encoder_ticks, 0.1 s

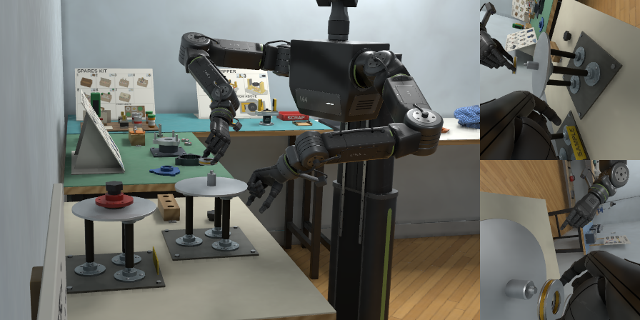R joints 99 31 -118 115 32 -38 30, 518 -9 243, 56 -11 -82, 21 98 1, 31, tips 12 10 105, 13 69 106, 5 37 53, -8 36 48, -18 35 43. L joints 43 58 -52 89 105 -50 -103, 559 253 181, 57 -10 -82, 18 98 0, 36, tips 12 -6 104, 13 -72 105, 5 -37 62, -8 -34 56, -18 -33 50. Torso joints 827. Base. Camera 1575 1510 649, -59 -78 -21, -80 60 2
3179,2399,701,3361,2412,1610,2387,31,12,10,105,13,69,106,5,37,53,-8,36,48,-18,35,43,2542,2707,1452,3065,3244,1476,872,36,12,-6,104,13,-72,105,5,-37,62,-8,-34,56,-18,-33,50,827,0,0,2048

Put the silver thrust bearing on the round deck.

3147,2387,705,3359,2379,1606,2393,16,13,22,103,14,57,104,5,37,53,-8,35,48,-18,35,43,2542,2708,1452,3065,3244,1477,872,35,12,-6,104,13,-72,105,5,-37,62,-8,-33,55,-18,-33,50,827,0,0,2048
